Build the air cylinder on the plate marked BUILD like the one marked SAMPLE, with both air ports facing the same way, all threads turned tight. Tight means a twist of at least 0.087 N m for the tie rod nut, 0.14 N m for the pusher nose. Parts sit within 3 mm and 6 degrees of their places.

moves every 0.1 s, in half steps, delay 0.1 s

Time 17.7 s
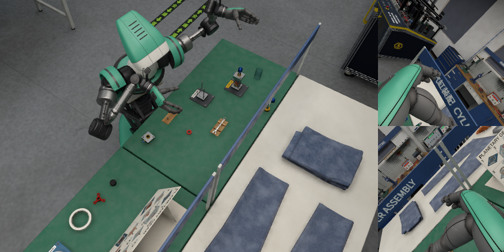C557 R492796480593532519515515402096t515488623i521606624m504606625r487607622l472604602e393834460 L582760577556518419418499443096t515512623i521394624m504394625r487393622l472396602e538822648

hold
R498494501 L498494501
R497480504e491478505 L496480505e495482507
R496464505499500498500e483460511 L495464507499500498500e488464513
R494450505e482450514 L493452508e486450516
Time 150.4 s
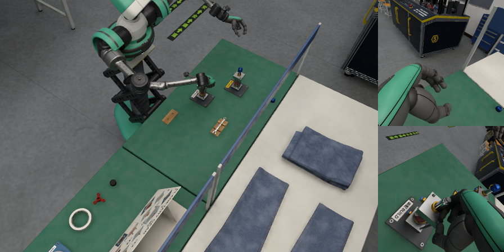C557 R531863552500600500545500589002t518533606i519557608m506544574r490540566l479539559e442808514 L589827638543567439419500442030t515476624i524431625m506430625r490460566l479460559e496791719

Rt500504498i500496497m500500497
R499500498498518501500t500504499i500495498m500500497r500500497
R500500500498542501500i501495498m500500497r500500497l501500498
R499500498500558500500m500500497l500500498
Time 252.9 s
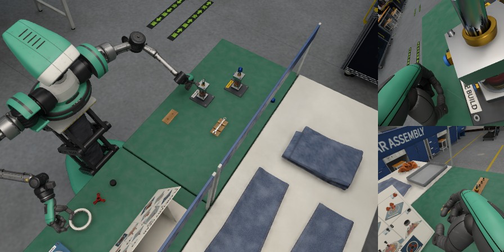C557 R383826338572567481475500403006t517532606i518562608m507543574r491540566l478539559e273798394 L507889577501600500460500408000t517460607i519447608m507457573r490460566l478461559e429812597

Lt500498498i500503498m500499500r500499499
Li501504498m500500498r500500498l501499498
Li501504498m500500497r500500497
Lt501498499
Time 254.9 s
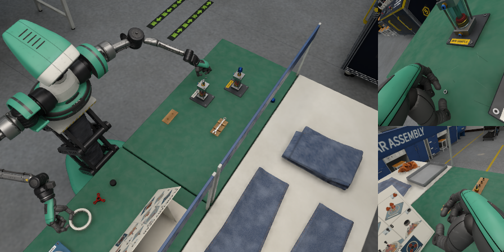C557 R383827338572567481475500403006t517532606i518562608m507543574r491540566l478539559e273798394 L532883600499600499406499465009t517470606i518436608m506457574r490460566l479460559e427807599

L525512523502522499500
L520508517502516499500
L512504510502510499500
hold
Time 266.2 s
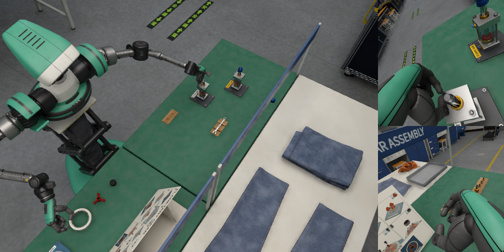C557 R383827338572567481475500403006t517532606i518562608m507543574r491540566l478539559e273798394 L526861569508600496460499408000t518465607i519445608m507456568r490459560l478459555e435819587

L501502502500522500500
L504502503500546500500
L504502503500562500500
L503502501500568500500
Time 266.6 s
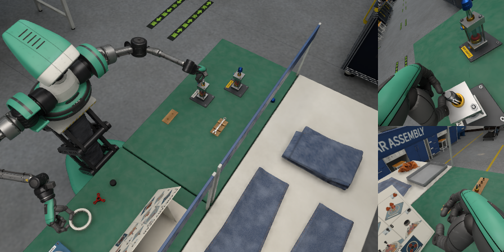C557 R383827338572567482475500403006t517532606i518562608m507543574r491540566l478539559e273798394 L526861569507600494441500419000t518465607i519445608m507456568r490459560l478459555e432816591

L502502499501570502500m500500499
L502502499500570500500
L501502497498566501500
L501500497498554501500
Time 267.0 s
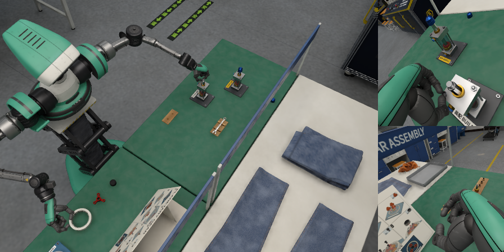C557 R383826339572567481475500403006t517532606i518562608m507543574r491540566l478539559e274798394 L527862570503600492406500465000t518464606i519444608m507456567r490459560l478459555e426800601

L501500497498532501500
hold
hold
Li501505497
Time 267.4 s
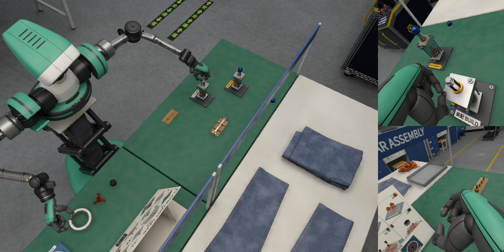C557 R383826339572567481475500403006t517532606i518562608m507543574r491540566l478539559e273798394 L527862570501600491402499478000t518464606i518444608m507456567r490459560l478459555e425798602

L498500496502500499500t500499499i501503498
L501502493510500502500t500499500i500501500
L503500492517494503500t500501500i500499500
L503498492513468503500t500501500
L500494496505438502500t501502500i500498500
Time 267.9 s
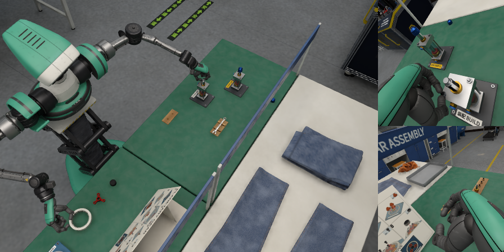C557 R383826339572567481475500403006t517532606i518562608m507543574r491540566l478539559e273798394 L527861569500600498403500474000t517464607i518443608m507456567r490459560l478459555e427805600

L499496498503416501500t501503501i500497500
L498498501502406499500t500504501i499494500m500500502r500500501l500500501
L497504499502408499500t500503500m500500504r500500502l500500502e543552422
L496508497502422499500m500500505
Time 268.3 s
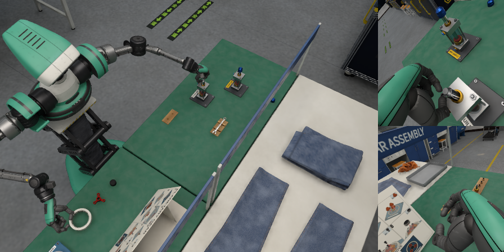C557 R383827338572567481475500403006t517532606i518562608m507543574r491540566l478539559e273798394 L527861569500600499429499429004t518467607i518440608m507456567r490459560l478459555e432817591

L496504497502452499500i500500499m500500504r500500502l500500502
Lr500500502
hold
L500498500m500500501r500500502l500501501
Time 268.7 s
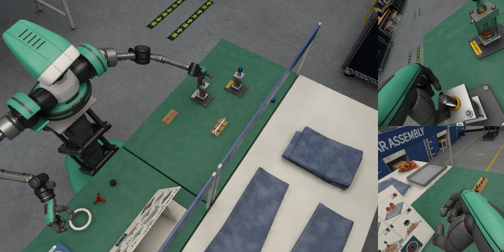C557 R383827338572567481475500403006t517532606i518562608m507543574r491540566l478539559e273798394 L526862569501600500460500408007t518469607i518437608m507456573r490459563l478459557e438821581

L500498500501504502500
L502500499501522502500
L503500501500540500500m500500501r500501501l501500501
L499498503500530500500l501500501
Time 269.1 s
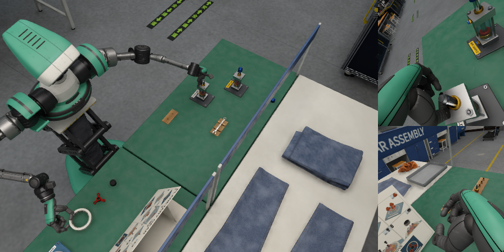C557 R384827338572567482475500403006t517532606i518562608m507543574r491540566l478539559e273798394 L527862568500600500450500413007t518469607i518437607m507456573r490459565l478460558e436820585

Lr500501501
Ll500501501
hold
Lt499497500i500502501
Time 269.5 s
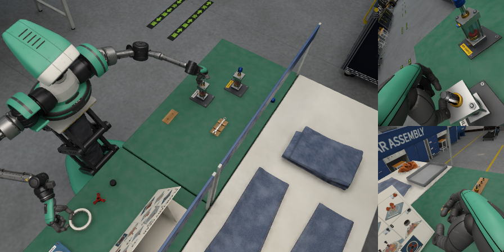C557 R383826339572567481475500403006t517532606i518562608m507543574r491540566l478539559e273798394 L527862569500600500442500418007t518469607i518437607m507456574r490460566l479461559e435819586

L500500500t500495500i501505501
Li501505500
Lt500502500i501506500
Li500506500
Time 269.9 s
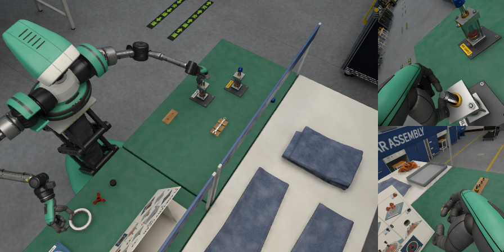C557 R383826338572567481475500403006t517532606i518562608m507543574r491540566l478539559e273798394 L527862569500600500443500418002t517466607i519442608m507456574r490460566l478461560e435820586

Lt500502499i500501499
Lt501496498i501504497m500500499r500500499l501500499
Lt501490495i502507494m500500497r500500497l501500497
L499498498500506500500t501487494i502510493
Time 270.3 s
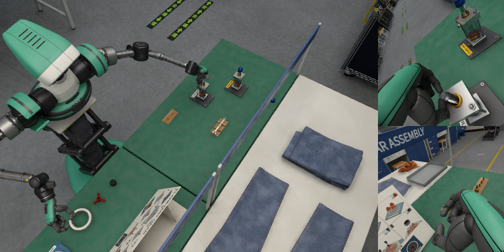C557 R383826339572567481475500403006t517532606i518562608m507543574r491540566l478539559e273798394 L527862569500600500443500418001t518467606i519445607m507456574r490460565l479461559e435820586

L502500499500526500500t501491496i501508495m500500497r500500497l501500497
L504500498500548500500t501494498i501507497m500500497r500500497l501499497
L504500500500564500500t501497499i501505498m500500497
L503500501498574501500t501496498m500500497r500500497l500500498
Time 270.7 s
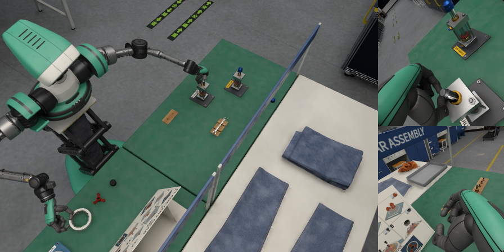C557 R383827338572567482475500403006t517532606i518562608m507543574r491540566l478539559e273798394 L527862569500600501428500430000t517465605i519445607m507456570r491460562l479461556e432817591

L502500499498582501500t500495498i501506497m500500497r499500497l500500498
L501502497498586501500t500493497i501507496m500500497l500500498
L501502497498584501500t501492497i502509495m500500497r500499498l500499498
L500502500498582501500t501491496i502510494m500500497
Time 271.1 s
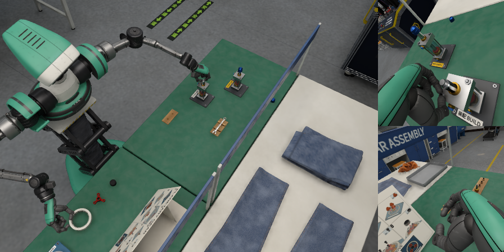C557 R383826339572567481475500403006t517532606i518562608m507543574r491540566l478539559e273798394 L528862569499600501400499491000t517465605i519445608m507456566r490460558l479460553e426802601

L501500502499580498500t502490495i502511493m500499498r500499499l500499499
L503500501499576498500m500499498r499499499
L504500503499570498500l500499499
L504498503498562501500r500499499e520554469
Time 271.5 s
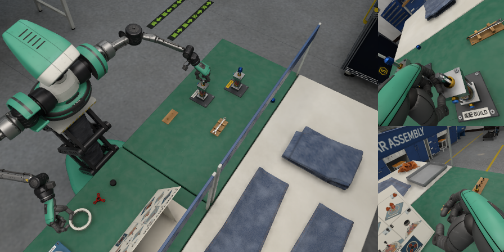C557 R383827338572567481475500403006t517532606i518562608m507543574r491540566l478539559e273798394 L528862568500600501409499541000t518464605i519445608m507455563r490459557l479459552e426803601

L501500502498542501500
hold
Lt500490495r500498499
hold
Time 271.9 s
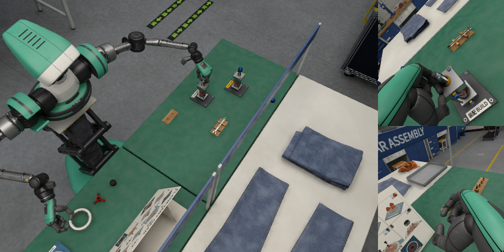C557 R383827338572567481475500403006t517532606i518562608m507543574r491540566l478539559e273798394 L528862568500600500426500568000t519464605i519445608m507455562r490458556l478459551e429811596

Lt500491496i502510494
L499498503t500496499i501504498r500501500
L500496500500498500500t500501500i500499500
L498492501500476500500
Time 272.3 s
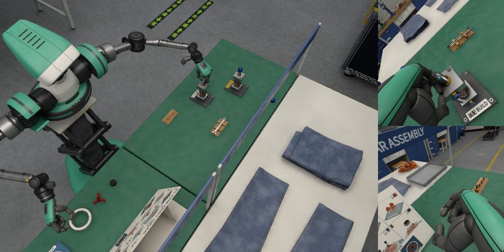C557 R383827338572567481475500403006t517532606i518562608m507543574r491540566l478539559e273798394 L528862568500600500426500568000t519464606i519445608m507455562r490457556l478459551e429811596

L499490503500450500500t500502500i499498500
L496492502500434500500t500503500i499498500
L496494500500426500500t500505501i499496500
L497498499500420500500t500502500i500495499m500501505r500502503l500501504
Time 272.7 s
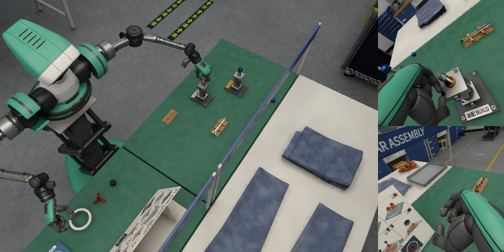C557 R383826339572567481475500403006t517532606i518562608m507543574r491540566l478539559e274798394 L528861569500600500409500541003t518466606i518443608m507455562r490458556l478459551e426802601

L497500499498416501500m500501506r500502506l500501503
L498500501500412500500t499499500i500498500m499499507r500501505l501502506
L499498503502406499500m499500506r500500503l500500503
L499498503499402498500m500500505r500500502l500500503
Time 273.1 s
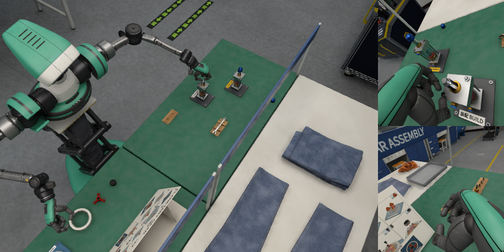C557 R383827338572567481475500403006t517532606i518562608m507543574r491540566l478539559e273798394 L527861569499600500402499481007t518468606i518438607m507456568r490460561l478460555e426803600

L497502499500406500500m500500502r500500502l500500502
L496508497501412502500m500500502
L495510496501422502500r500500502
L495510494501440502500r500500502l500500501
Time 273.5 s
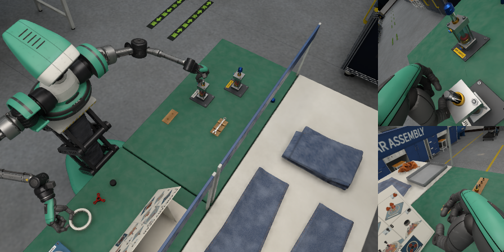C557 R383827338572567481475500403006t517532606i518562608m507543574r491540566l478539559e273798394 L527861569500600500437500423007t518468606i518438608m506456572r490460563l478460558e434819588

L495506496501468502500m500500501
Lr500500502
Ll501501501
hold
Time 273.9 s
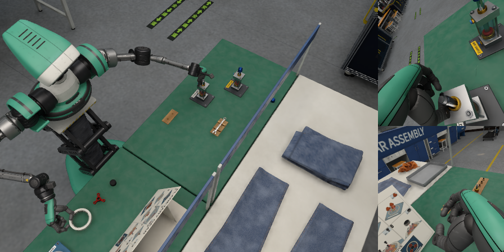C557 R383827338572567481475500403006t517532606i518562608m507543574r491540566l478539559e273798394 L526862568500600500460500408006t518468606i518438608m506456574r491460565l478460559e438823580

hold
Lt500499500i500502500
Lt500495500i500505500
hold
Li501505500
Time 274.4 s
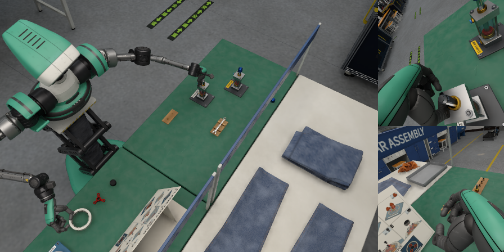C557 R383827338572567481475500403006t517532606i518562608m507543574r491540566l478539559e273798394 L526862568500600500460500408004t518467606i518439608m506456574r491460566l479461560e438823580

Lt500503500i501505500
Lt500503500i501505500
Lt500498498i500503498r499500499l500500499
Lt501492496i501506495m500500497r500500497l500500498
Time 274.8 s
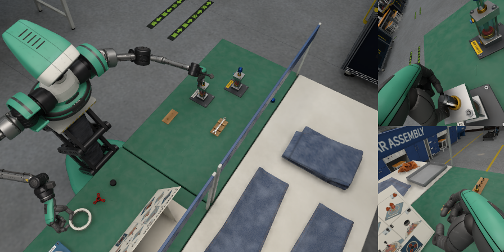C557 R383827338572567481475500403006t517532606i518562608m507543574r491540566l478539559e273798394 L526862569500600500460500408002t517467606i519445609m506456574r491460566l479461560e438823580

L499500498500502500500t502487494i502510493l500500497
L503500501500518500500m500500497r500500497
L505502502500542500500t501488494i502512493m500500497r500500497l501499497e480482544
L505504502499558498500m500500497r500500497
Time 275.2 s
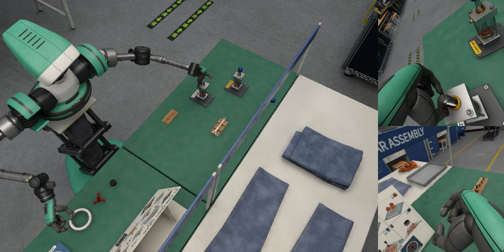C557 R383827338572567482475500403006t517532606i518562608m507543574r491540566l478539559e274798394 L526862569499600500452500412000t517465606i519445608m506456571r490460563l479461557e436821584

L505504502500568500500m500500497r500500497l501499498
L504504500500576500500m500500497r500500497l500500498
L504504498498580501500
L503504496499584503500t503488494i500511493m500500497r500499497l500500498
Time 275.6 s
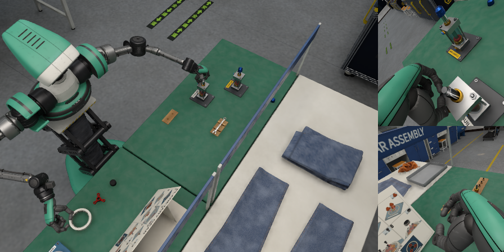C557 R383826338572567482475500403006t517532606i518562608m507543574r491540566l478539559e273798394 L527862569500600500414500448000t517465606i521445608m506456567r491460559l479460554e429811597

L503506496501586502500
L500506496500584500500m500500497l500499498
L501504497498580501500
L501504497498576501500m500499498r499499499l500499499
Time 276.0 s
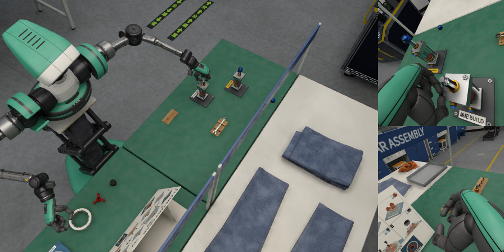C557 R383826339572567481475500403006t517532606i518562608m507543574r491540566l478539559e273798394 L528862569500600501400500501000t517465606i519444608m506456564r491459557l479460552e426801601

L501504497499574498500
L502504499499568498500
L502504499500560500500r500498499l500499500
L499504498500540500500
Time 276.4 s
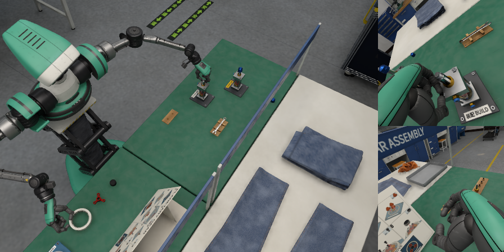C557 R383827338572567481475500403006t517532606i518562608m507543574r491540566l478539559e273798394 L528862568500600500415500553000t517465606i519445608m506455562r490458556l478459551e427807599

L499504498500518500500
hold
hold
L500502500t501492497i501508496
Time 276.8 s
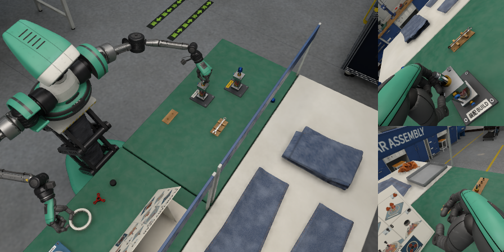C557 R383826338572567481475500403006t517532606i518562608m507543574r491540566l478539559e273798394 L528862568501600500426501568000t517465606i519445608m506455562r490457556l478458551e429812596

L500498500501496502500t500498499i500502499
L499494503501472502500t500501500i500499500
L499492503500446500500t500502500i500498500
L496492502500430500500t500503501i500497500
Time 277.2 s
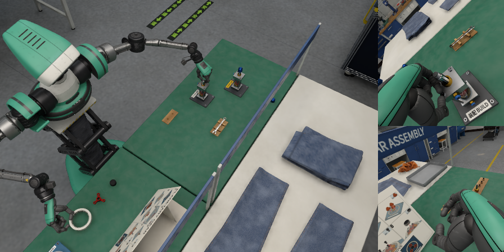C557 R384827338572567481475500403006t517532606i518562608m507543574r491540566l478539559e273798394 L529862569500600500417499556000t517465606i519444608m506455562r490457556l478458551e427807599

L496494500500424500500t500504500i499494500m500501502r500501501l500501501
L495498498500420500500t500503500m500501506r500501502l500500503
L497500499500418500500t500501500i499496500r500502506l500501504
L501498502499414498500m500500506r500501504l501503504
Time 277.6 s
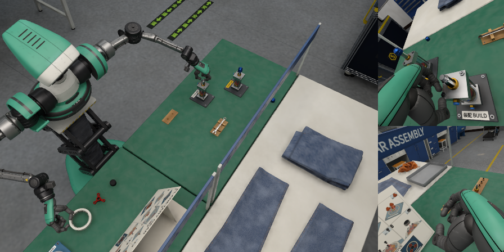C557 R383826338572567481475500403006t517532606i518562608m507543574r491540566l478539559e273798394 L527861569499600501401499510006t517469606i518439608m506456565r490458557l478459552e425799601

L499498503499406498500m500500506r500501506l501502505e522574469
L498500501500404500500m500500502r500501505
L497502499500408500500m500500502
L495508496500414500500m500500502l500500502
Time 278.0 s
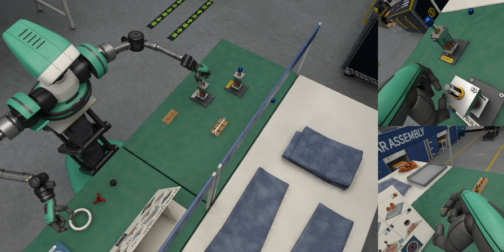C557 R383826339572567481475500403006t517532606i518562608m507543574r491540566l478539559e273798394 L527861570500600500416500446007t517469606i518437608m506456572r490459564l479461558e430813595

L495510496501422502500r500500501
L495508496501442502500m500500502
L495504496501472502500
L497502499
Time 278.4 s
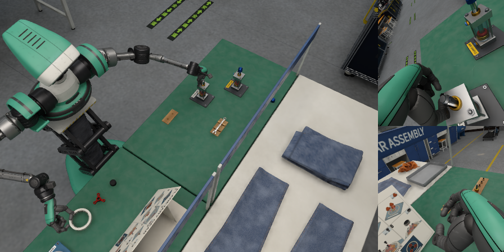C557 R384827338572567481475500403006t517532606i518562608m507543574r491540566l478539559e273798394 L527862569501600500459500409007t517469606i518437608m506457574r490460566l478461560e437823580

hold
hold
hold
hold
L500502500
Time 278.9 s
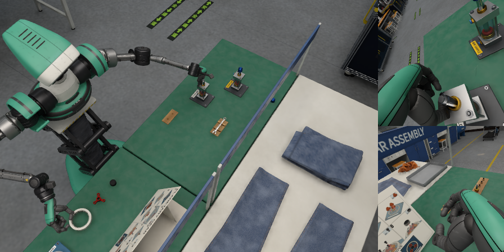C557 R383827338572567481475500403006t517532606i518562608m507543574r491540566l478539559e273798394 L526862569500600500460500408007t517469606i518437608m506457574r490460566l478461560e438823580

hold
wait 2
Lt501495500i501505500
hold
Lt500499500i501505500
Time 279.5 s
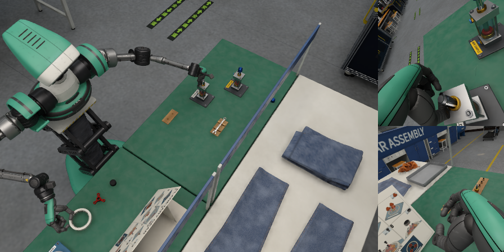C557 R383827338572567481475500403006t517532606i518562608m507543574r491540566l478539559e273798394 L526863569500600500460500408004t517467607i518439608m506457574r490460566l478461560e438823580

Lt500502500i500505500
Li500505500
Li500505500
Lt500497498i500502498
